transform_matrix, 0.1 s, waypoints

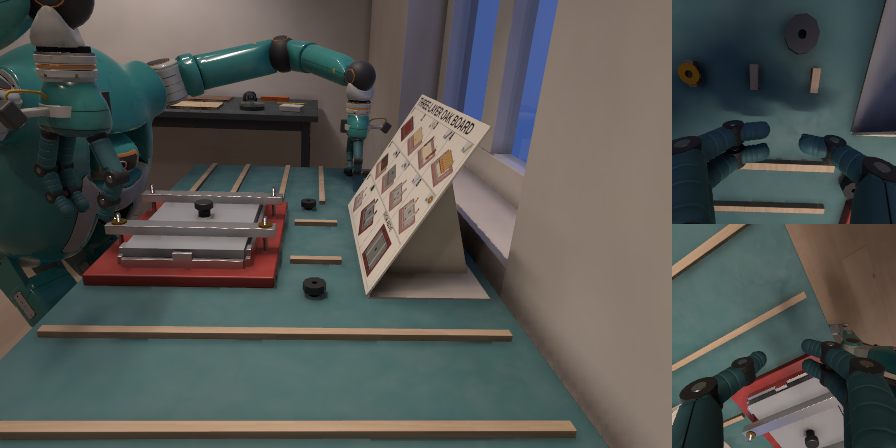R 468 -380 983, 0 -1 -100, -100 5 0, 36, tips 0 -27 145, 12 26 147, -12 26 147. L 597 305 878, 0 -1 -100, 38 -92 1, 26, tips 0 22 130, 12 -21 131, -12 -21 131. Base. Camera 927 -777 1178, -31 88 -36, 94 34 4
right matrix: -0.054 -0.999 0.004 0.468 -0.998 0.054 -0.011 -0.380 0.011 -0.005 -1.000 0.983; gripper: 0.036; thumb: 0.000 -0.027 0.145; index: 0.012 0.026 0.147; middle: -0.012 0.026 0.147
left matrix: 0.924 0.383 0.002 0.597 0.383 -0.924 -0.008 0.305 -0.001 0.008 -1.000 0.878; gripper: 0.026; thumb: 0.000 0.022 0.130; index: 0.012 -0.021 0.131; middle: -0.012 -0.021 0.131
base: 0.000 0.000 0.000

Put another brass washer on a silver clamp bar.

right matrix: -0.062 -0.998 0.003 0.468 -0.998 0.062 -0.014 -0.380 0.014 -0.003 -1.000 0.982; gripper: 0.035; thumb: 0.000 -0.026 0.145; index: 0.012 0.025 0.147; middle: -0.012 0.025 0.146
left matrix: 0.921 0.391 0.003 0.597 0.391 -0.921 -0.008 0.391 0.000 0.008 -1.000 0.868; thumb: 0.000 0.023 0.130
